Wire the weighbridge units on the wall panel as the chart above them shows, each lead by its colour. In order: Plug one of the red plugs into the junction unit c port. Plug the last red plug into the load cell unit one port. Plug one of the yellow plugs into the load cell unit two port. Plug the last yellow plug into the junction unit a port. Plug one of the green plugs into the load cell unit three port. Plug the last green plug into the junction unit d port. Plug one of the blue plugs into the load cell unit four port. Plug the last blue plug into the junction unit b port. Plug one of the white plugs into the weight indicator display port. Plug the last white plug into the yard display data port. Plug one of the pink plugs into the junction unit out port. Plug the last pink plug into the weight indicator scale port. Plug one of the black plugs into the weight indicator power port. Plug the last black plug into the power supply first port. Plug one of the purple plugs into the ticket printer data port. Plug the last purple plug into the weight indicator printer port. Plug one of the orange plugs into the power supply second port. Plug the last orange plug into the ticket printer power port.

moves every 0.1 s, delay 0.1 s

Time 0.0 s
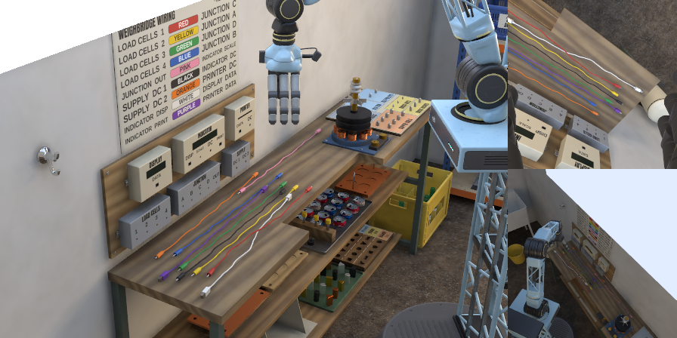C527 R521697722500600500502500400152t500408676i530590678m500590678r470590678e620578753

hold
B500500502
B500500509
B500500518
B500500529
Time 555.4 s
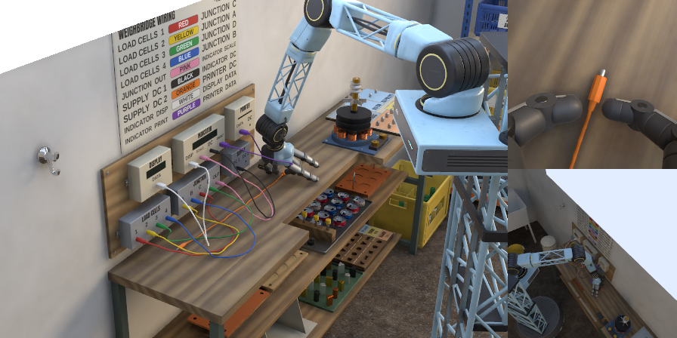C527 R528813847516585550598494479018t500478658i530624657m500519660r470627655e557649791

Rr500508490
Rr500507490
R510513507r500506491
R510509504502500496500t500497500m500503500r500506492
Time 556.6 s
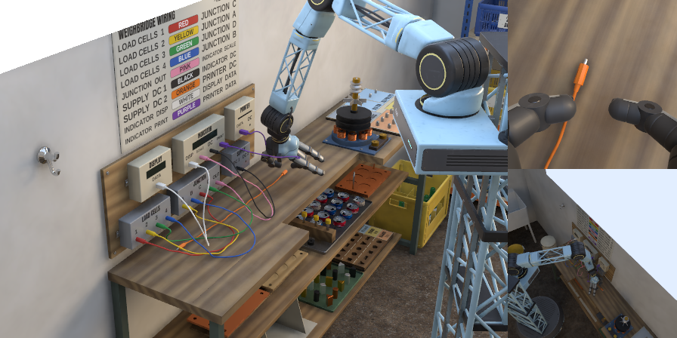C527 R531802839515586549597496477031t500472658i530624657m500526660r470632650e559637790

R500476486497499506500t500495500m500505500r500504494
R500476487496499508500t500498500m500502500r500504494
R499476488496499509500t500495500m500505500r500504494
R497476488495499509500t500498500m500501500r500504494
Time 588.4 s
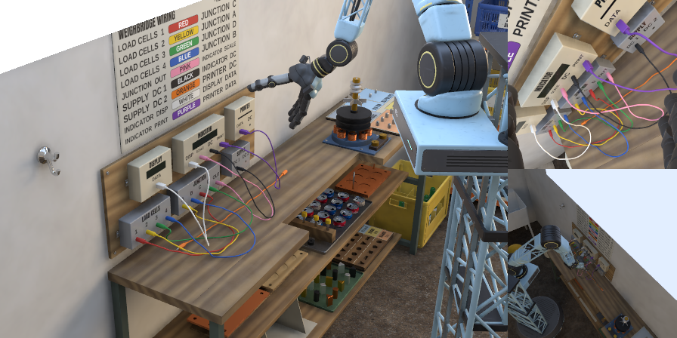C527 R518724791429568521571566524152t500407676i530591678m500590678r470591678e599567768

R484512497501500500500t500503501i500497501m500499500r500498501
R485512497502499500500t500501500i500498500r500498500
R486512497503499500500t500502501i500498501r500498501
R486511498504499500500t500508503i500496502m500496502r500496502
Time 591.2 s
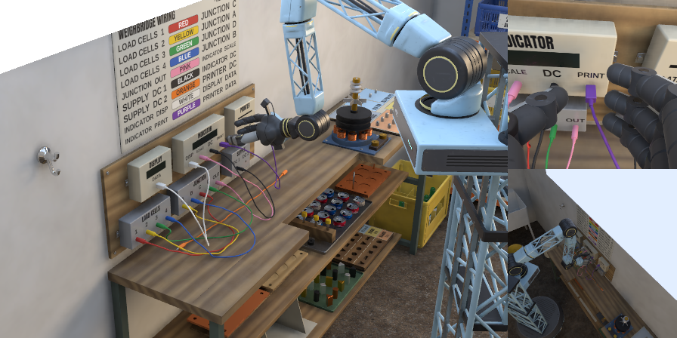C527 R490749787420534549552500585036t500464676i530523678m500523678r470524678e534611758

Rt500505498i500497499m500497499r500496499
Rt500509497i500494498m500494498r500494498
Rt500501500i500500501m500500501r500499500
R499503500i500501501m500501501
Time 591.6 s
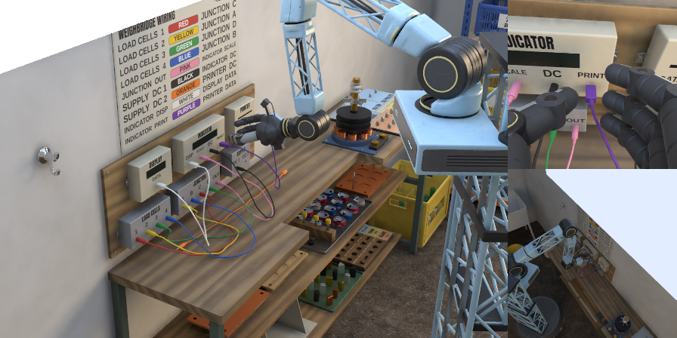C527 R490749787420534549553500585023t500474675i530520677m500520677r470520677e534611758

R497508502t500506499i500498500m500498500r500498500
R495512503t500499501i500501500m500501500r500502500
R494514503t500502501
R495514503t500500501i500499500m500499500r500499500
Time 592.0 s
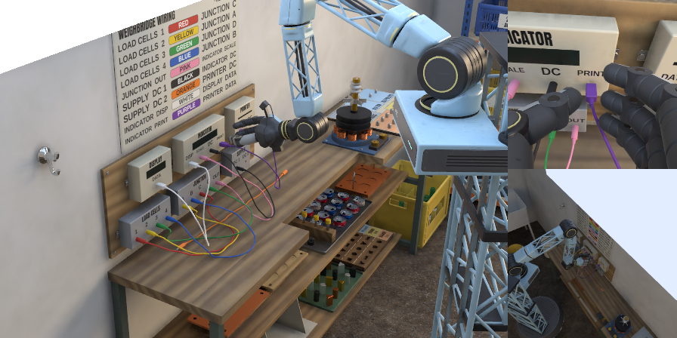C527 R489752788420534549552500585018t500477675i530519678m500519678r470519677e533614759

R495513503t500500501i500501500m500501500r500501500
R496513503
R496511502t500504499i500498500m500498500r500499500
R497510502t500501500i500499500m500499500r500500501
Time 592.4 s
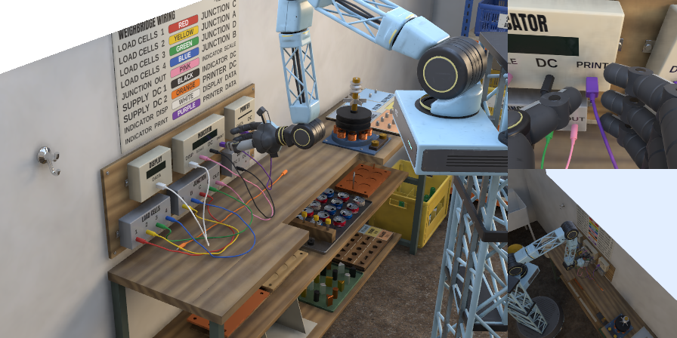C527 R487757789420534549552500585020t500476676i530520678m500520678r470520678e532619760

R498510501i500501500m500500501r500501500
R498508501t500507498i500497499m500497499r500497499
Rt500501500i500499500m500499500r500499500
R500500500t500502499i500499500m500498499r500499500
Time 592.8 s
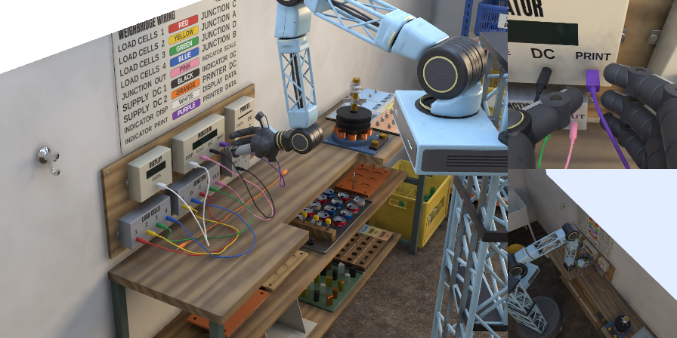C527 R486761790420534550553500585017t500479675i530520678m500519678r470520678e531623761

Rt500508497i500496499m500495499r500496499
Rt500500501i500499501m500500501r500499501
Rt500504499i500498499m500498499r500498499
Rt500497502i500501501m500501501r500501501
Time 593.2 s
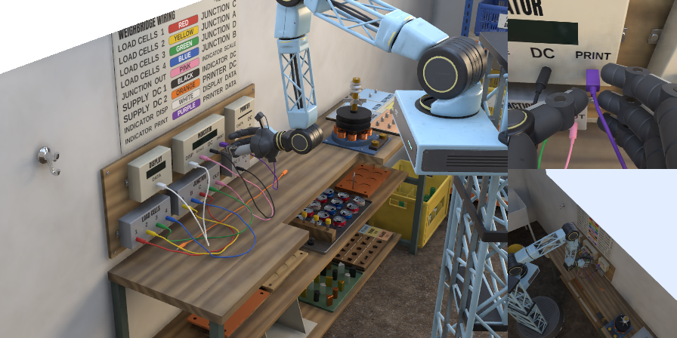C527 R486761790420534550553500585008t500484674i530516677m500515677r470517677e531623761

Rt500501501i500497500m500496500r500497500
Rt500502502i500497501m500497501r500497501
Rt500503501i500496500m500496500r500496500
Rt500504500i500495500m500495500r500495500
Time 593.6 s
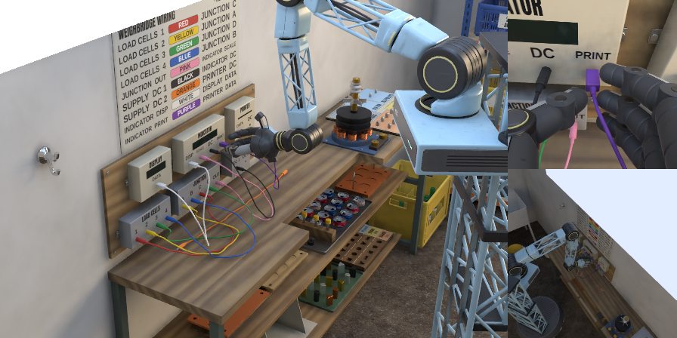C527 R486761790420534550553500585007t500483676i530515678m500514678r470516678e531623761

Rt500505500i500495500m500495500r500495500
Rt500505500i500495500m500495500r500495500
Rt500500499i500495500m500494500r500495500
Rt500500499i500495500m500493499r500495500
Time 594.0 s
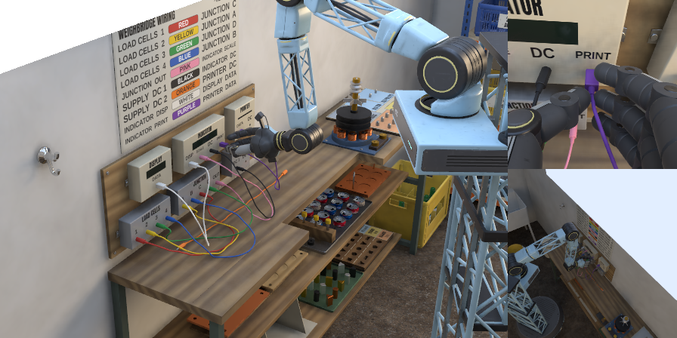C527 R486761790420534549553500585002t500486677i530510678m500511679r470510678e531623761

Ri500495500m500498499r500495500
Rt500503499i500500499m500497499r500499500
Rt500511496i500497498m500493497r500497498
Rt500518492i500494496m500489495r500494496
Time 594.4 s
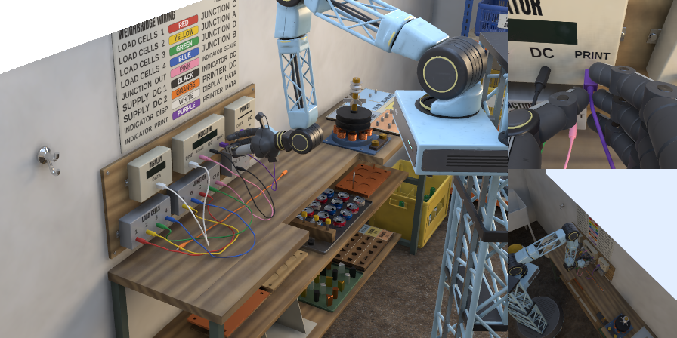C527 R486761790420534550553500585002t500485676i530505678m500510679r470505678e531623761

Rt500514494i500496498m500491496r500496497
Rt500508497i500500501m500493498r500501500
Rt500505498i500504502m500494498
Rr500503502
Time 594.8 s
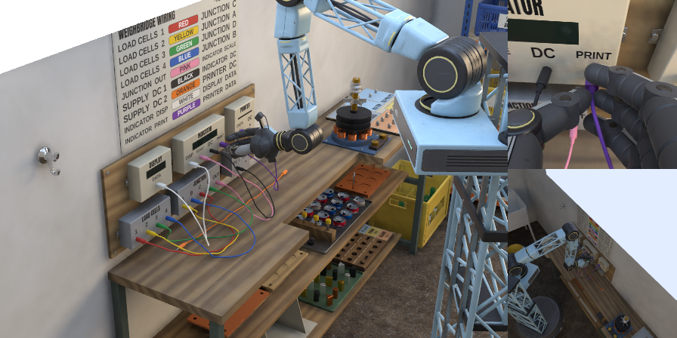C527 R486761790420534549552500585000t500487676i530501675m500510679r470501675e531623761

hold
hold
hold
hold
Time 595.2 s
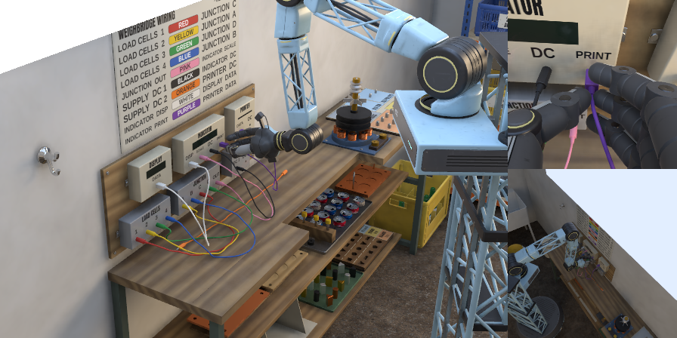C527 R486761790420534549552500585000t500487676i530505677m500510679r470504677e531623761

hold
hold
R498499501
R497499502
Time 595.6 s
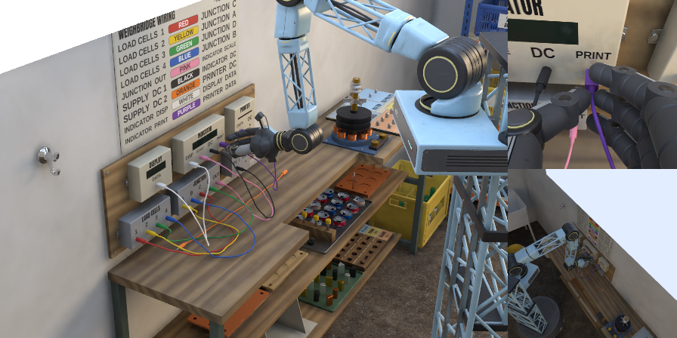C527 R486761790420534549552500585000t500487676i530505677m500510679r470505677e531623761

R496499503
R495499504i500499500m500493498
R494499504t500506497
R493499504t500507497r500499499
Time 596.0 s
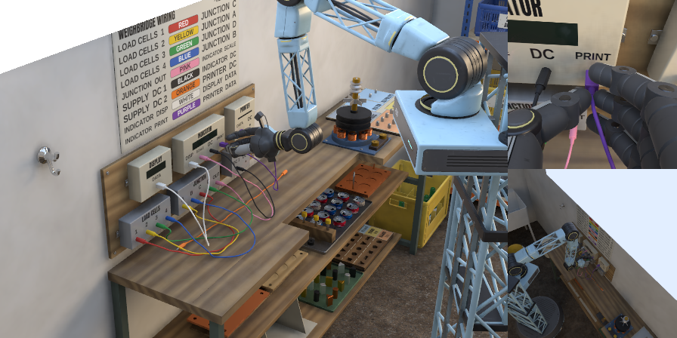C527 R485761790420534549552500585000t500487676i530505677m500510678r470505677e531623761

R492499505t500508497i500498499m500492498
R492499506t500508497r500498499
R491499506t500509496m500491497
R490499507t500510496i500498499
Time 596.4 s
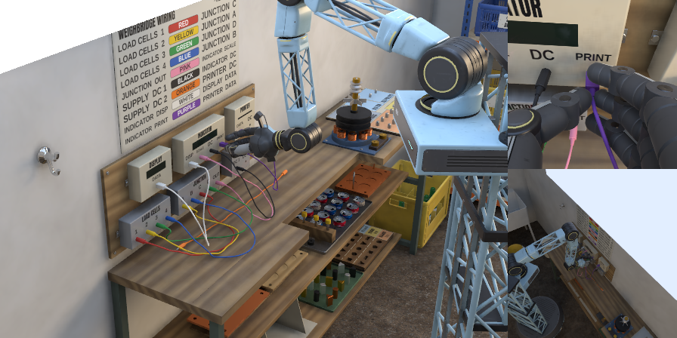C527 R485761790420535549552500585000t500488675i530503677m500511679r470503676e531623761

R489499508m500490497r500499500
R488499509t500510496m500489497r500498499
R487499509t500511496
R499501501500500500500t500512495i500498499m500488497
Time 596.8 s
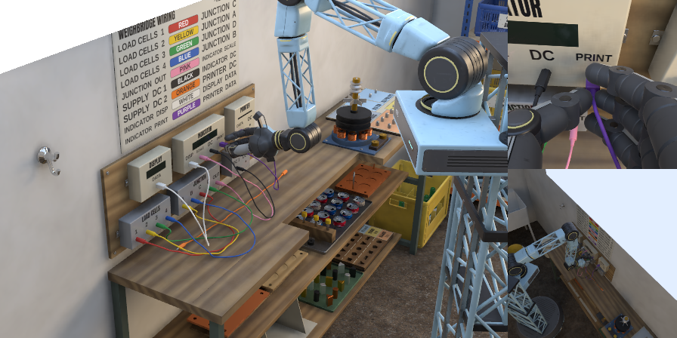C527 R484761790420535549553500585000t500488675i530502676m500511678r470502676e531623761

R499500501
Rt500513495m500487496r500499500
Rt500514494r500498499
Ri500498500m500486495
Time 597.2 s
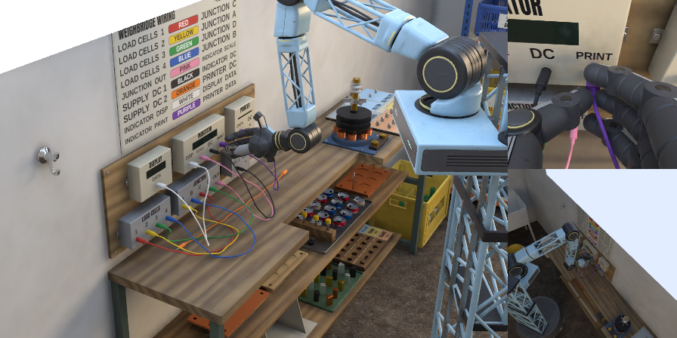C527 R485761790420535549553500585000t500489675i530500675m500512679r470501675e531622761

Rt500515493i500498499r500498499
hold
R500500500t500516492m500485494
Rt500517492i500499499r500498499
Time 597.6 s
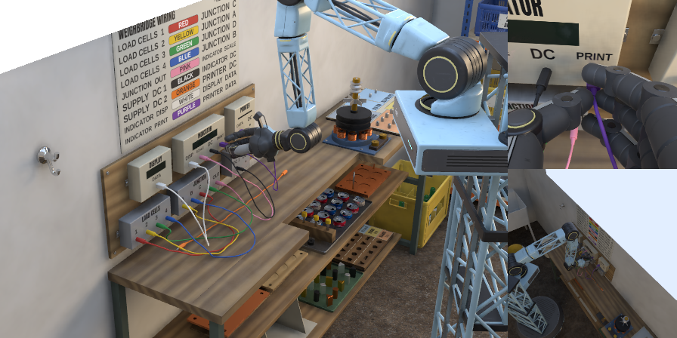C527 R485761790420535549553500585000t500489675i530498674m500512679r470499674e531622761

Rm500484494
Rt500518491i500499499
Ri500499500m500483494
Rt500514493i500502501m500486495r500502501
Rt500501497i500513503m500497497r500513503
Rt500487500i500523504m500509498r500523504
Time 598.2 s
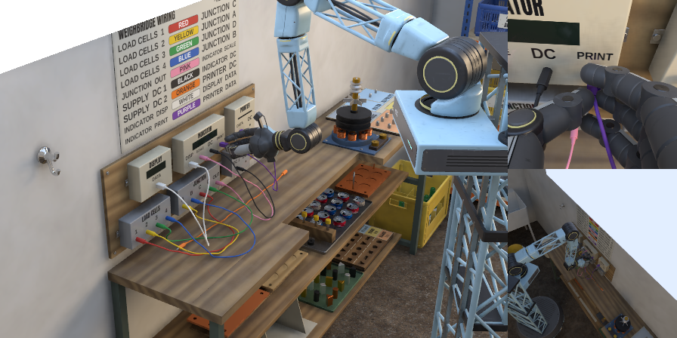C527 R485761790420535549552500585000t500490675i530497674m500512680r470498674e531623761

Rt500484501i500523503m500512498r500523503
Rt500482502i500517502m500513499r500517502
Rt500490501m500507500
Rt500496501
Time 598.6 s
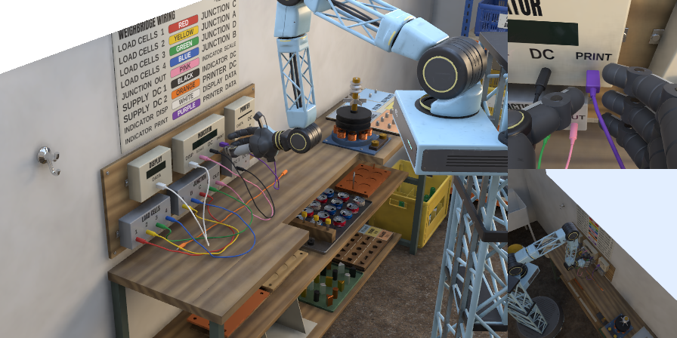C527 R485761790420535549553500585022t500477675i530520677m500522677r470521677e531623761

hold
hold
hold
R502494500500499501500
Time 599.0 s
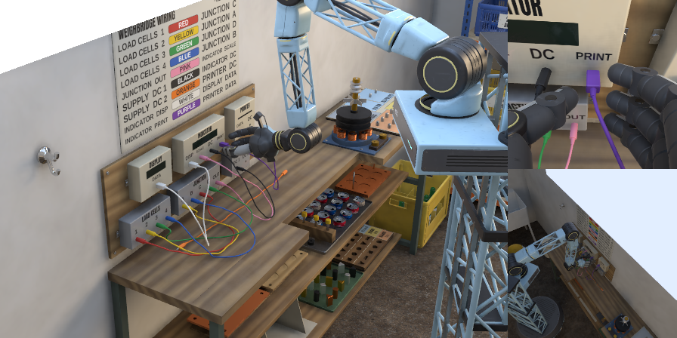C527 R485761790420535549553500585029t500473676i530524678m500525677r470524678e531623761

R505487501
R508481501
R509479499
R509475498
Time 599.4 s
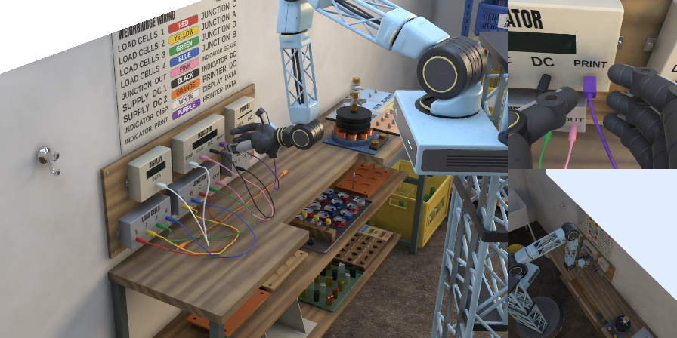C527 R487757790420534549552500585029t500473676i530524678m500525677r470524678e533619761

R510471499
R511469504
R514472509
R517480519
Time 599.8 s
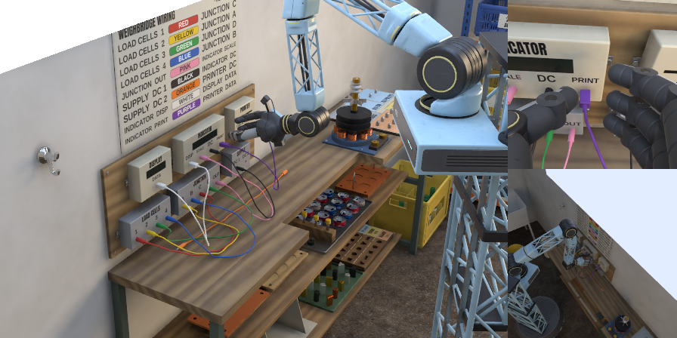C527 R491746790420534549552500585029t500473676i530524678m500525677r470524678e537608760

R520489527e515489509
R521495532
R520498532
R520499532
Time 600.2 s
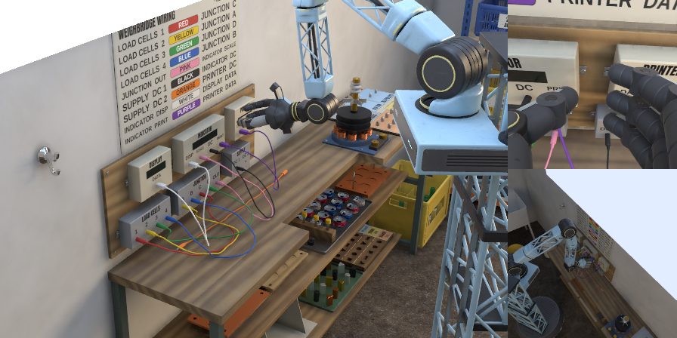C527 R498740800420534549552500586029t500473676i530524678m500525677r470524678e544602763

R519501531t500502500i500499500r500499500
R513508524t500502499i500499500m500501500
R507515515t500506498i500498499m500499500r500498499
R502518508t500501500i500499500m500498501r500499500
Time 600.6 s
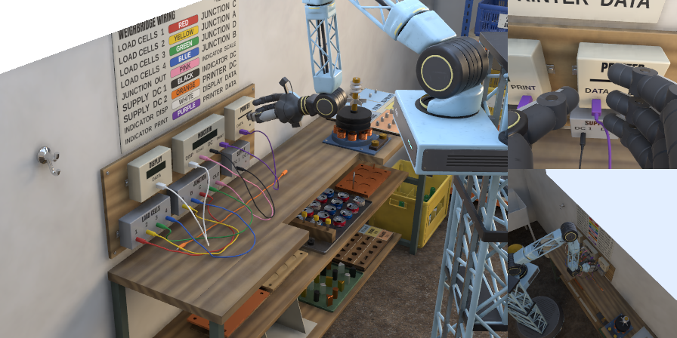C527 R505741812419534549552500586028t500474676i530524678m500525677r470524678e550603770

R500517503t500503499i500499500m500499500r500499500
R499511501t500507498i500496499m500497499r500496499
Rt500499500i500501500m500499500r500501500
R500500499t500503500i500499500m500497500r500498500
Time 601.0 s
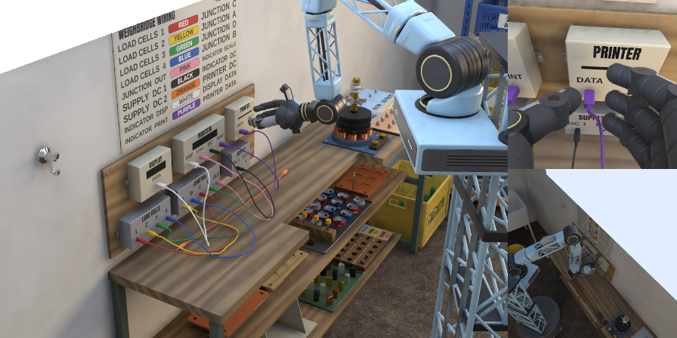C527 R505747814420534549552500586023t500478675i530522677m500524678r470522678e549610773

Rt500496502i500502501m500500501r500501501
Ri500501501
R499502501t500495501i500503500m500503500r500503500
R496506503i500502500
